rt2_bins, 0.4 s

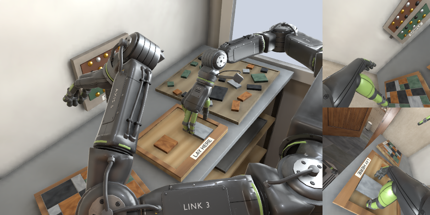R 402 -53 54, -1 1 -100, 7 100 1, 73, tips 15 2 125, 24 90 125, 6 90 126, -10 40 59, -21 39 55. L 513 260 274, 14 29 -95, -99 0 -15, 96, tips 15 12 123, 21 -106 124, 4 -106 125, -13 -107 122, -28 -104 102. Base. Camera 45 570 701, 50 -60 -63, -80 -60 -5

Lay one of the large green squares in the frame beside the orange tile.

0 154 75 137 128 128 98 65 128 128 128 128 128 128 128 126 128 128 127 129 128 128 129 128 128 128 128 128 128 0 128 128 128 128 128 128 128 128 128 128 128 128 128 128 128 128 128 128
